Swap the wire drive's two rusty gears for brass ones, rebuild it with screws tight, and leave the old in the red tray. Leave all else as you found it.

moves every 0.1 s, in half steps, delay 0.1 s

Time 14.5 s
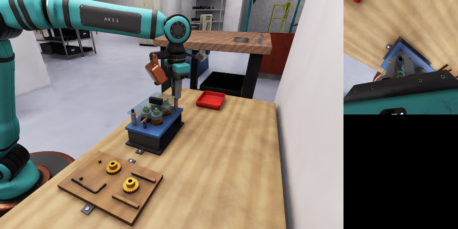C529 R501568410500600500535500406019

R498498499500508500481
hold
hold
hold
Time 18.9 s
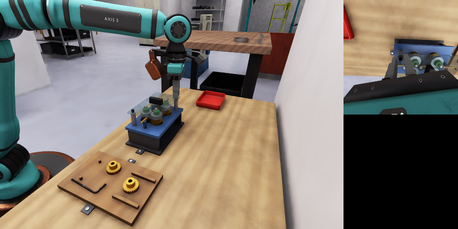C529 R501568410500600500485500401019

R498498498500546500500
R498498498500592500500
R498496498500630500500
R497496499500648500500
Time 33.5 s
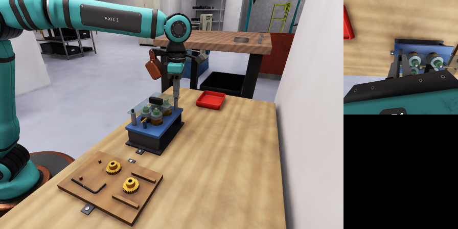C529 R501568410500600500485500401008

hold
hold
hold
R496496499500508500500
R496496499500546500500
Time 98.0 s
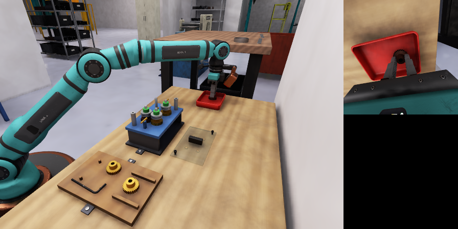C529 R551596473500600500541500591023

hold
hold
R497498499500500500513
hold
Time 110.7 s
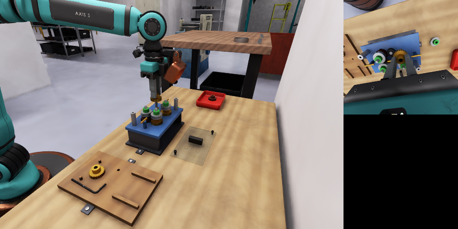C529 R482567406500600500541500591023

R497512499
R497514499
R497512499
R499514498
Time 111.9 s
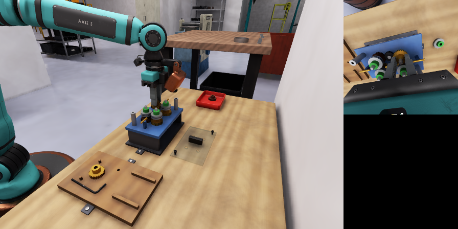C529 R482574406500600500541500591023

R499512498
R499514498
R499514498
R499512498
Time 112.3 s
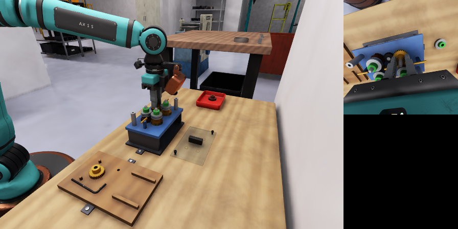C529 R482576406499600500541500591023

R499508498
hold
hold
hold
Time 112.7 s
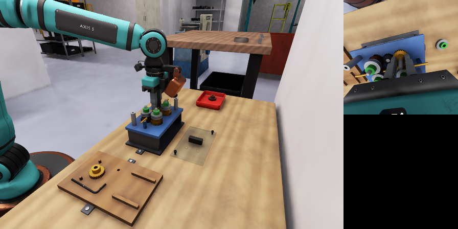C529 R482579406499600500541500591023

R497496499
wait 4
R497498499500500500513
hold
hold
hold
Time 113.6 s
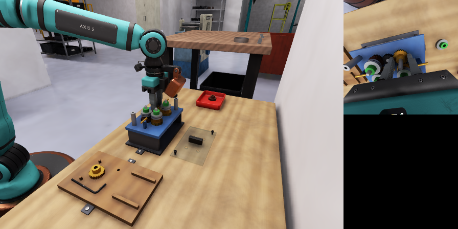C529 R482579406500600500541500591036

R497490499
R499478498
R499462498
R499446498
R497434499
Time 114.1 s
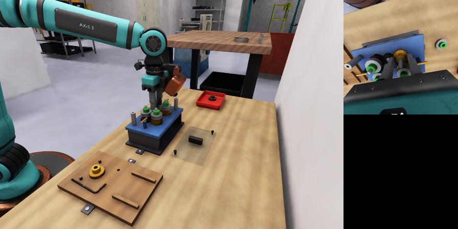C529 R482577406499600500541500591036

R497428497
R502432505
R512440521
R528454547502500499518
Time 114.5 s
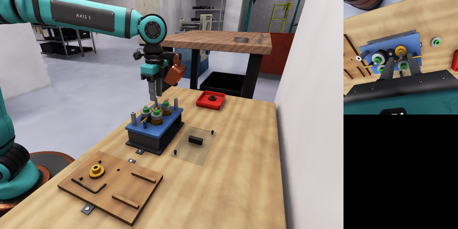C529 R482567406500600500541500591036

R545470576
R561480600
R568490616
R572502619
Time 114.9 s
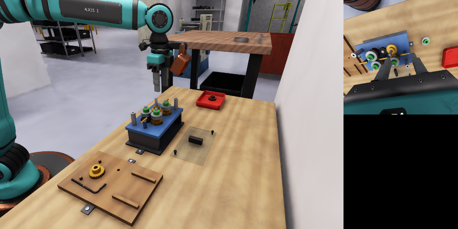C529 R488561415500600500541500591054

R567516614
R557542597
R541574571
R524600544
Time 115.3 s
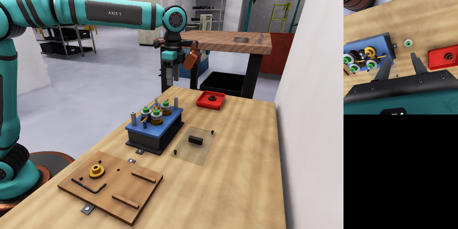C529 R499563433500600500541500591054

R511616524
R504608509
R499586503
R497556499
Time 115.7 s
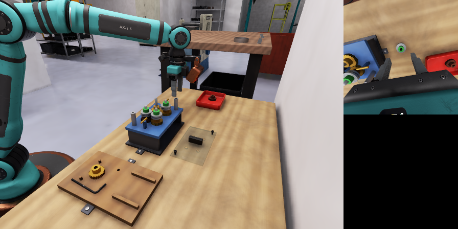C529 R502579439500600500541500591054

hold
hold
hold
hold
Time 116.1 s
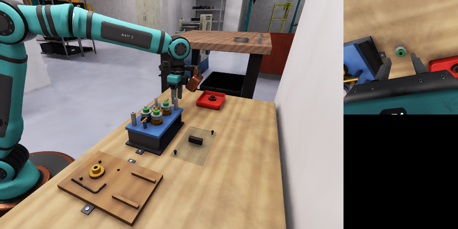C529 R502587439500600500541500591054

hold
R499512498
R499528498
R499552498
R497566499
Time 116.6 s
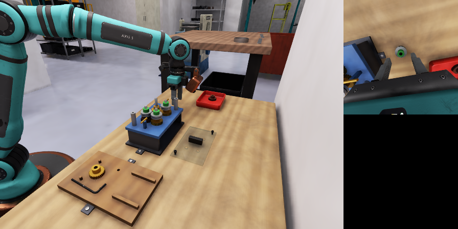C529 R502589439500600500541500591054

R497564499
R497552499
R497532499
hold
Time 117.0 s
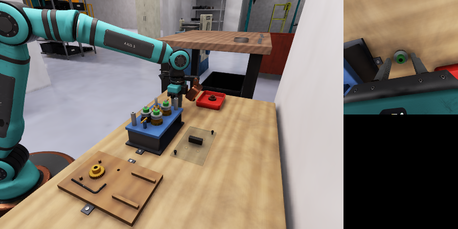C529 R502598439500600500541500591054

hold
hold
R497498499500500500495
hold
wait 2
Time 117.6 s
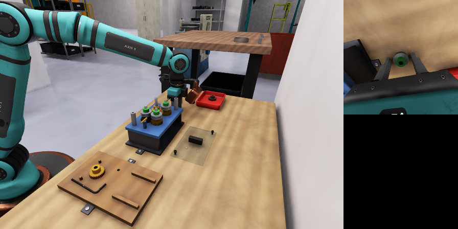C529 R502601439500600500541500591054

hold
R497496499500500500495
hold
R497496499499500498495
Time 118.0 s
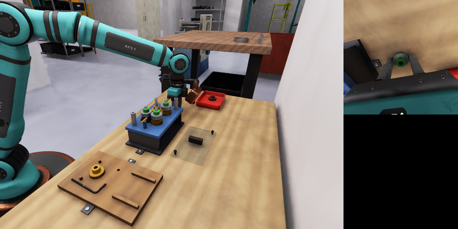C529 R502601439500600500541500591044

hold
R497496499500500500495
hold
hold
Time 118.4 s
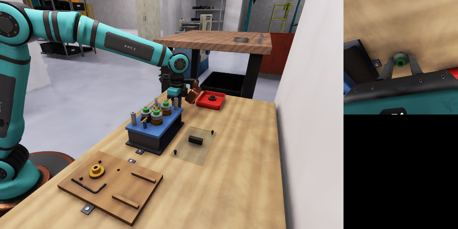C529 R502601439500600500541500591039

hold
hold
R500488500
R500474500
R500450500
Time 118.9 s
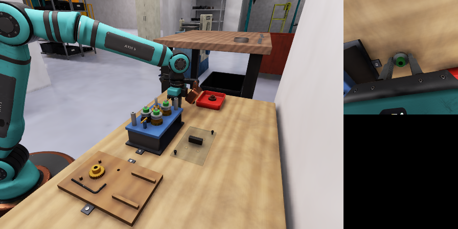C529 R502600439500600500541500591039

R497426499
R497396499
R497376497
R497360497
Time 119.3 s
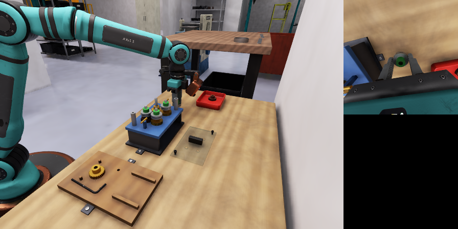C529 R502589439500600500541500591039

R495358494
R488370483
R479390468
R464418444
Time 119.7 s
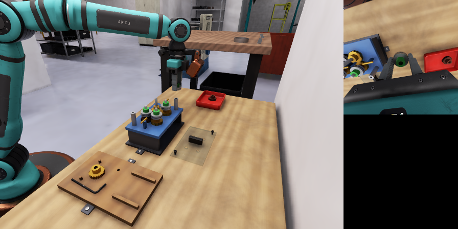C529 R501567437500600500541500591039

R448444420
R435468400
R426482386
R423494383
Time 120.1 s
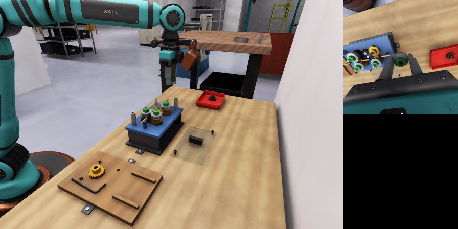C529 R495561426500600501541500591039

R427502388
R439512409
R456520432
R472526458
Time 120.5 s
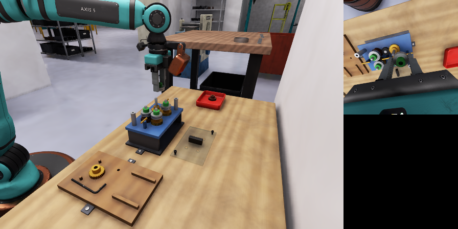C529 R483562409500600501541499591039

R484526479
R493518490
R497510497
hold
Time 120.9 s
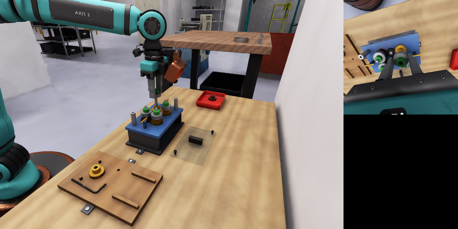C529 R482566406500600500541500591039

hold
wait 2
R497502499
R499506498
R499510498
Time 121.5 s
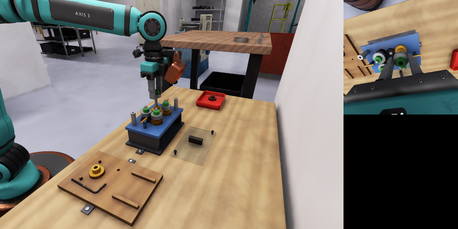C529 R482566406500600500541500591039

R499512498
R497512499
R497512499
R497514499
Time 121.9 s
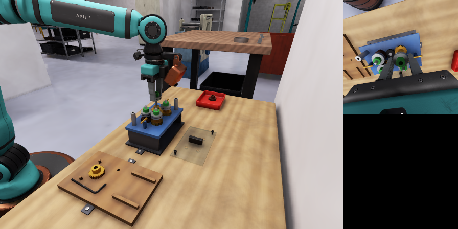C529 R482569406500600500541500591039

R497514499
R497514499
R497512499
R497512499
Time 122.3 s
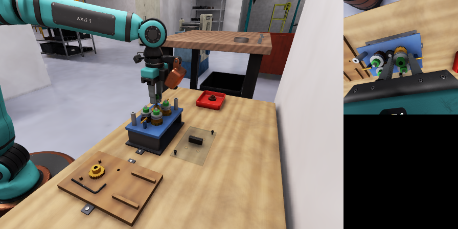C529 R482571406500600500541500591039

R497512499
R497512499
R497514499
R497514499
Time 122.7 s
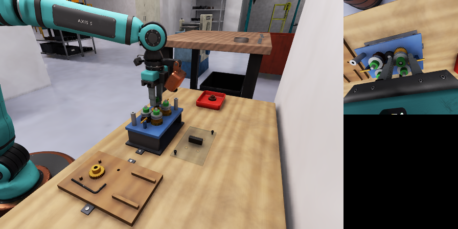C529 R482574406500600500541500591039

R497514499
hold
R497504499
hold
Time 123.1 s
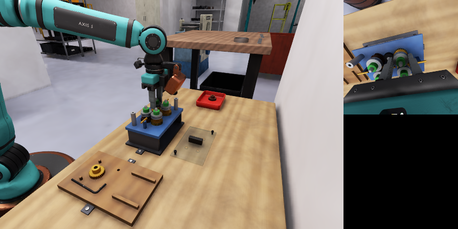C529 R482576406500600500541500591039

hold
R497500499500500500513
hold
hold
hold
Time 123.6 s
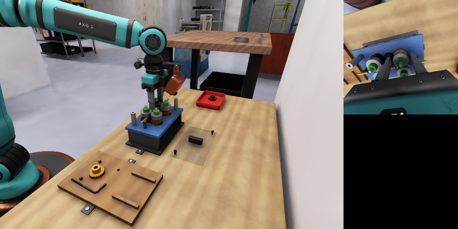C529 R482576406500600500541500591052

R499494498
R499482498
R499468498
R497452499
R497440497
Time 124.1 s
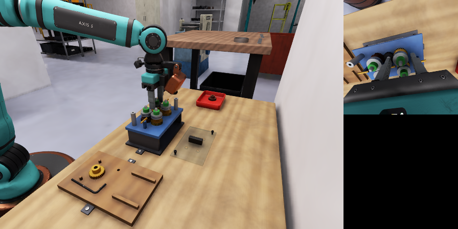C529 R482575406500600500541500591052

R496434495
R492434488
R482444464
R469460437
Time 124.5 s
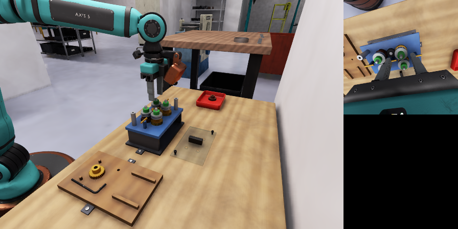C529 R482566405500600500541500591052

R459482415
R455502411
R464524431499500498500
R477544455
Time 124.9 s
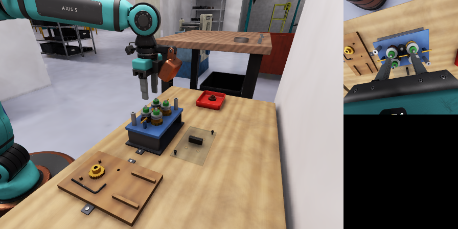C529 R476562393500600501541500591052

R488558479
R494562492
R497556497
R497546499
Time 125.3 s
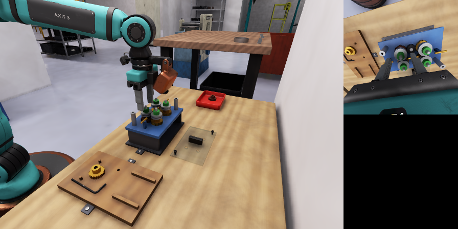C529 R474571390500600500541500591052

R497528499
hold
R498504501
hold
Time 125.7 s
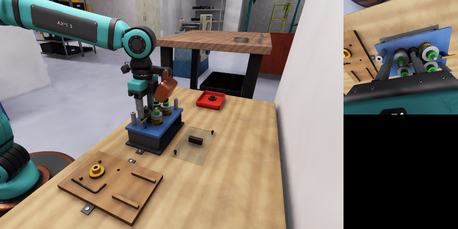C529 R474576389500600500541500591052

R498498501500500500495
hold
R497498499500500500495
hold
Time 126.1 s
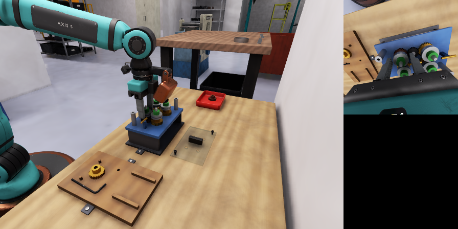C529 R474576390500600500541500591042

R497498499500500500495
hold
R499496498500500500495
hold
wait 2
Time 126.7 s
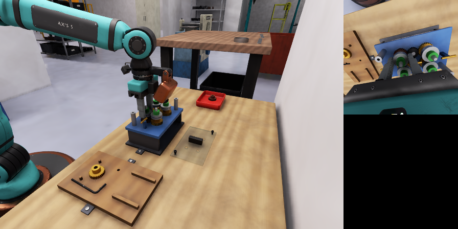C529 R474576390500600500541500591039

R497486499
R497474499
R497454499
R497438499
R499432503
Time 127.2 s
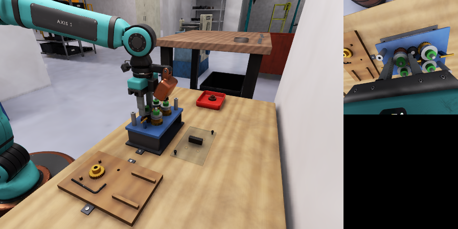C529 R474573390500600500541500591039

R503434507
R515446528
R528458553
R547474584
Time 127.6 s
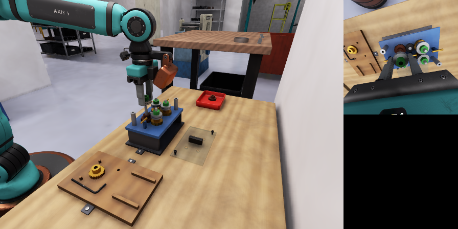C529 R476563392500600500541500591039

R560484609
R571492626
R572496634
R573496636
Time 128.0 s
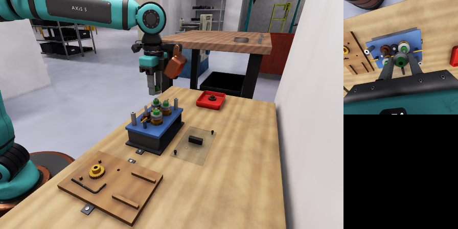C529 R483561405500600499541501591039

R575498635
R570508626
R562522612
R547548589
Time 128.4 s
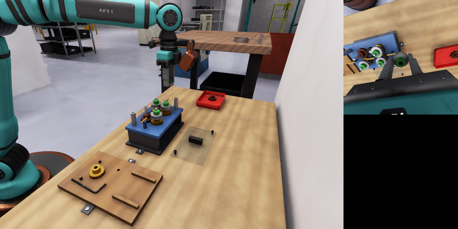C529 R495561426500600499541501591039

R533574564
R519606537
R509628520
R502636505
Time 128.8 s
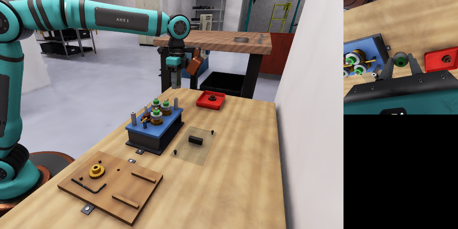C529 R502571438500600500541500591039

R498632501
R497612499
R497590499
R497562499
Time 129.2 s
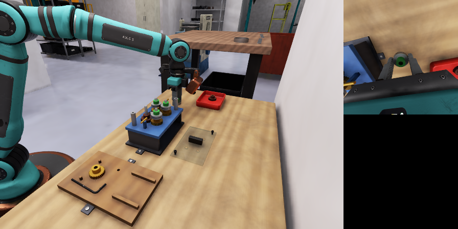C529 R503592439500600500541500591039

R497538499
R497518499
hold
hold
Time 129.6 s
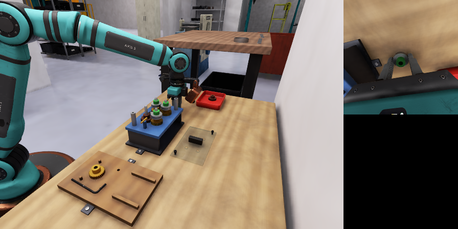C529 R503601439500600500541500591039

hold
hold
R497498499500500500513
hold
hold
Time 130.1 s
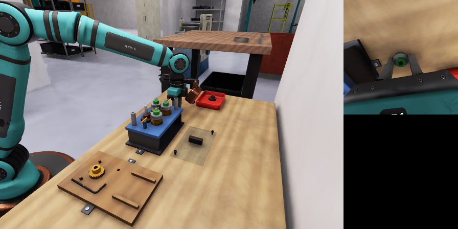C529 R502601439500600500541500591048

hold
R497488499
R497474499
R497444499
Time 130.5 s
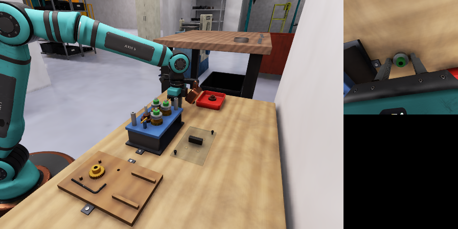C529 R502600439500600500541500591052

R497410499
R499380498
R497360499
R495354494
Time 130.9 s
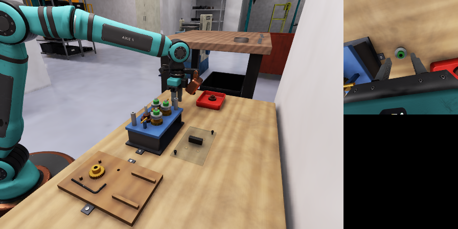C529 R502587439500600500541500591052

R490354483
R476372461500500500495
R460400432
R444436405500500500495
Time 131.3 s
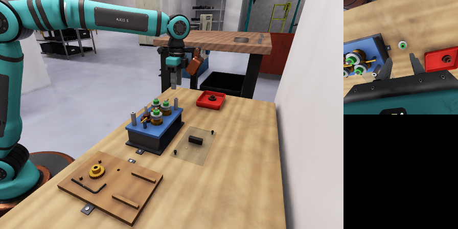C529 R501566436500600500541500591047

R432466384
R424482372500500500495
R422492366
R421496365
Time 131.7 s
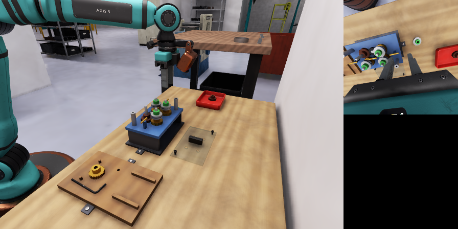C529 R490561416500600500541500591037

R421498365
R424504372
R433512386
R448528414
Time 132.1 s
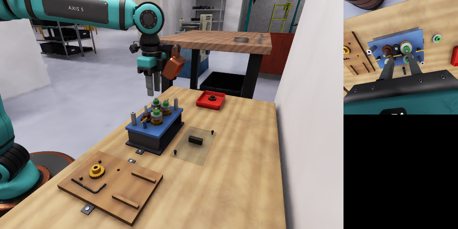C529 R478561396500600500541499591037

R466544445
R483560473
R492568488
R497566497
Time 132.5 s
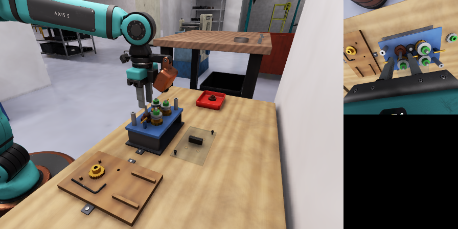C529 R475570389500600500541500591037

R497560499
R498544501
hold
hold
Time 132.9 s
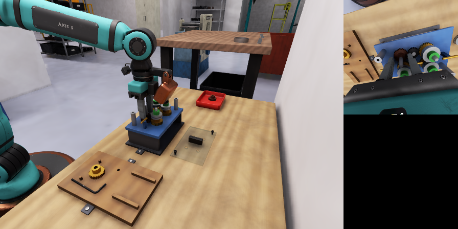C529 R474578389500600500541500591037

R497502499
hold
R497498499500500500495
hold
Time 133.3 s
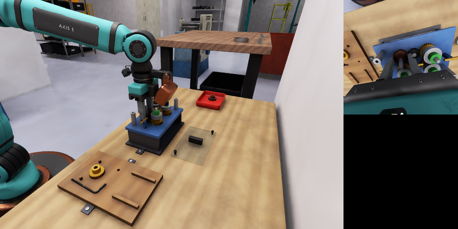C529 R474578389500600500541500591037

hold
R497498499500500500495
hold
R497498499500500500495
